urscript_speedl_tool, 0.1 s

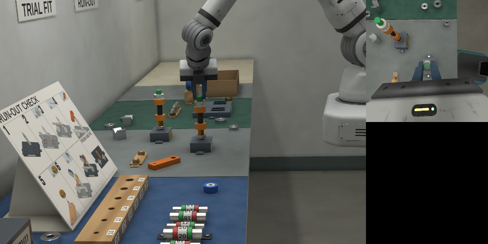R 33 338 1755, 0 87 50, 100 1 -2, 18. Camera 514, -1 23 97, 100 5 0

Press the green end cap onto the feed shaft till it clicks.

speedl(in_tool([0.000, 0.000, 0.000, 0.00, 0.00, 0.00]), a=5)
rq_move(255)
